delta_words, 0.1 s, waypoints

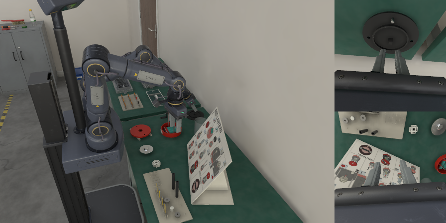R 29 672 939, 0 100 0, -49 0 87, 40. L 177 931 1510, 48 87 16, -32 0 95, 19. Base. Camera 983, -1 53 85, 100 1 0

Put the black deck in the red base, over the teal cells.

R near 1 L left 1 down 24 near 1
